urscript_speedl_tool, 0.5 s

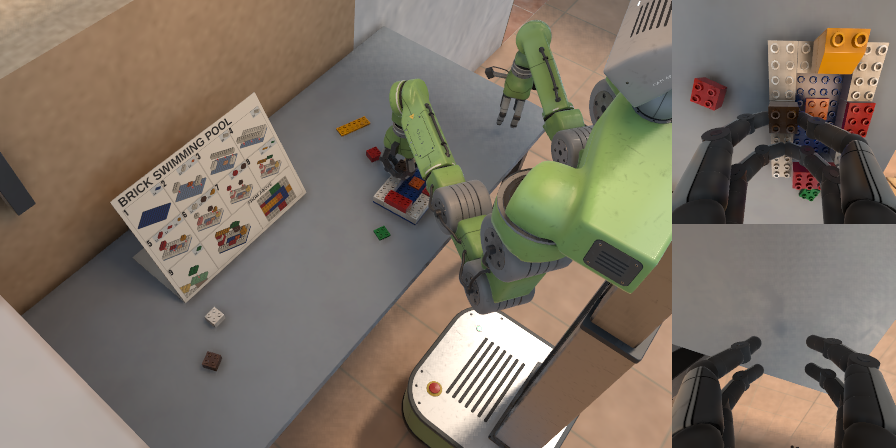R 476 1179 1176, 0 100 0, 29 0 96, 50, tips 19 -33 147, 18 33 147, -18 33 147, -18 -33 146. L 169 1198 992, 0 100 0, 81 0 -58, 24, tips 19 19 146, 18 -21 146, -18 -3 141, -18 6 141. Base. Camera 1249, 0 82 57, 100 0 0

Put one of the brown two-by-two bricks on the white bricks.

speedl(in_tool([0.000, 0.000, 0.000, 0.00, 0.00, 0.00]), a=5) # right
rq_move(155) # right
set_thumb([0.000, 0.000, 0.000]) # right
set_index([0.000, 0.000, 0.000]) # right
set_middle([0.000, 0.000, 0.000]) # right
set_ring([0.000, 0.000, 0.000]) # right
speedl(in_tool([-0.002, -0.003, 0.003, 0.00, 0.00, 0.00]), a=5) # left
rq_move(236) # left
set_thumb([0.000, 0.000, 0.000]) # left
set_index([0.000, 0.000, 0.000]) # left
set_middle([0.000, 0.000, 0.000]) # left
set_ring([0.000, 0.000, 0.000]) # left
set_base([0.000, 0.000, 0.000])
